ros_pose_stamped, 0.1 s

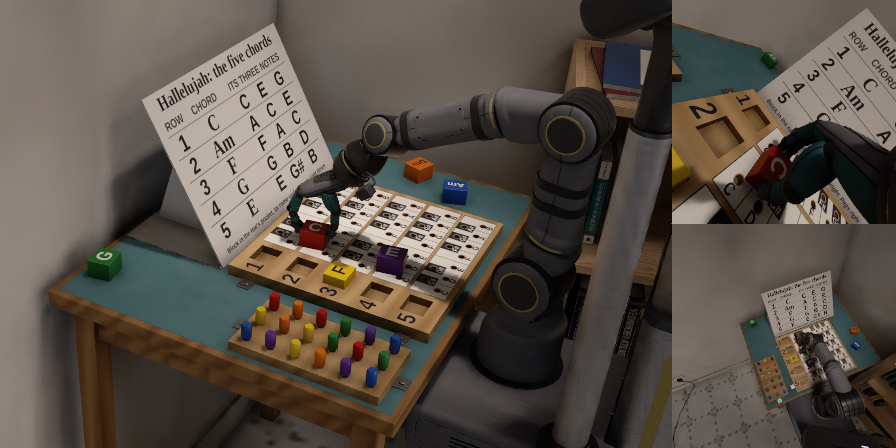R 435 -13 51, 0 0 -100, 99 15 0, 42, tips 13 9 105, 20 64 106, 5 63 106. Base. Camera -124 1269 918, 32 -79 -52, -91 -41 7
pose: {position: {x: 0.4353, y: -0.0133, z: 0.0510}, orientation: {x: 0.653, y: 0.758, z: -0.002, w: 0.001}}
gripper: {position: 0.0416}
thumb: {thumb_x: 0.0129, thumb_y: 0.0093, thumb_z: 0.1046}
index: {index_x: 0.0204, index_y: 0.0636, index_z: 0.1055}
middle: {middle_x: 0.0052, middle_y: 0.0633, middle_z: 0.1059}
base: {forward: 0.0000, left: 0.0000, turn_left: 0.000}

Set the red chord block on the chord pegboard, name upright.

pose: {position: {x: 0.4357, y: -0.0135, z: 0.0579}, orientation: {x: 0.653, y: 0.758, z: -0.003, w: 0.001}}
gripper: {position: 0.0247}
thumb: {thumb_x: 0.0139, thumb_y: 0.0273, thumb_z: 0.1026}
index: {index_x: 0.0194, index_y: 0.0586, index_z: 0.1045}
middle: {middle_x: 0.0052, middle_y: 0.0583, middle_z: 0.1040}
base: {forward: 0.0002, left: 0.0000, turn_left: 0.000}
